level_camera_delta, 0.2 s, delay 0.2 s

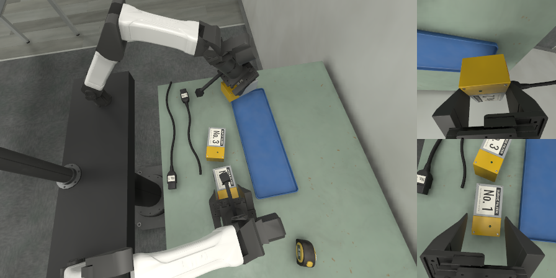R 25 642 75, -11 87 48, 98 1 22, 75. L 67 613 445, 47 84 26, -48 0 88, 66. Camera 723, -5 93 36, 100 5 0

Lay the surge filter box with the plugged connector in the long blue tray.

R500500500500500500499 L553517482501531498490
